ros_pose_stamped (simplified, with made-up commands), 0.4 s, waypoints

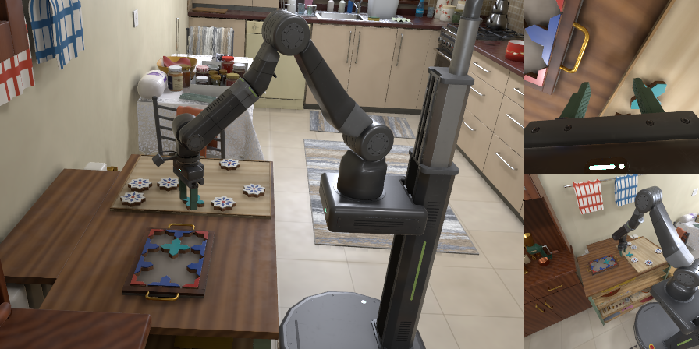R 593 121 63, 0 1 -100, 52 -85 0, 61. Base. Camera 425 1395 787, -3 -90 -44, -100 1 5
pose: {position: {x: 0.5926, y: 0.1215, z: 0.0634}, orientation: {x: -0.963, y: -0.271, z: -0.002, w: 0.003}}
gripper: {position: 0.0607}
base: {forward: 0.0000, left: 0.0000, turn_left: 0.000}

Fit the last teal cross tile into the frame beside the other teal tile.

pose: {position: {x: 0.5866, y: 0.0476, z: 0.0479}, orientation: {x: -0.977, y: -0.215, z: -0.001, w: 0.000}}
